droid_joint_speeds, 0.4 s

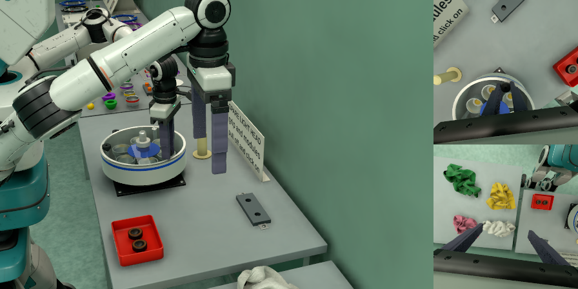R joints 145 43 -126 57 -61 115 -172, 462 -423 404, 0 0 -100, 0 100 0, 128. L joints 112 23 -112 93 -70 77 33, 473 93 120, 0 0 -100, -50 -87 0, 25. Torso joints 364. Camera 246 -1251 866, 24 85 -47, 96 -27 0

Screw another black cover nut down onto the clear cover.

[0.00, -0.01, 0.00, -0.01, 0.00, 0.01, -0.01, 0.00, -0.12, 0.05, 0.18, 0.01, -0.13, 0.12, -2.04, 0.88, -0.003]
